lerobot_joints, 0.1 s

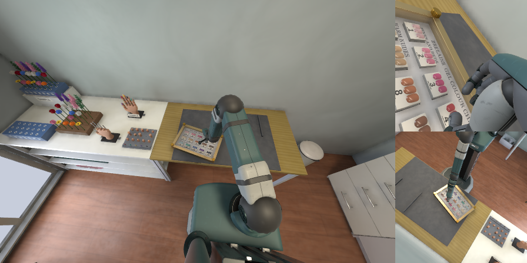R joints -18 66 105 -31 0, 567 183 65, 4 1 -100, 95 31 4, 19, tips 17 23 106, 17 71 108, 6 44 74. Torso joints 807. Base. Camera 11 181 967, 56 6 -83, 11 -99 0
{"j1.pos": -18.2, "j2.pos": 66.2, "j3.pos": 105.0, "j4.pos": -30.7, "j5.pos": 0.1, "grip.pos": 19, "thumb_x.pos": 16.6, "thumb_y.pos": 23.4, "thumb_z.pos": 106.4, "index_x.pos": 16.9, "index_y.pos": 70.5, "index_z.pos": 107.7, "middle_x.pos": 6.4, "middle_y.pos": 43.8, "middle_z.pos": 73.9, "t1.pos": 806.5, "forward.pos": 0.0, "left.pos": 0.0, "turn_left.pos": 0.0}

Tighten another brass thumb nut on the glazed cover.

{"j1.pos": -26.6, "j2.pos": 66.6, "j3.pos": 103.2, "j4.pos": -29.8, "j5.pos": -8.4, "grip.pos": 20, "thumb_x.pos": 16.4, "thumb_y.pos": 23.2, "thumb_z.pos": 106.1, "index_x.pos": 16.7, "index_y.pos": 70.5, "index_z.pos": 107.0, "middle_x.pos": 6.4, "middle_y.pos": 43.8, "middle_z.pos": 74.0, "t1.pos": 806.5, "forward.pos": 0.0, "left.pos": 0.0, "turn_left.pos": 0.0}
